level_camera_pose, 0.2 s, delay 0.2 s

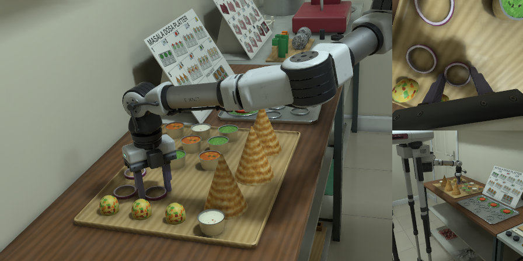R -155 612 1050, 0 100 0, 90 0 44, 54. Base. Camera 631, -4 41 91, 100 10 0
R461653512500600500590500544054 B500500500

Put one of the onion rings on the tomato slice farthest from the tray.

R462649513500600500590500544052
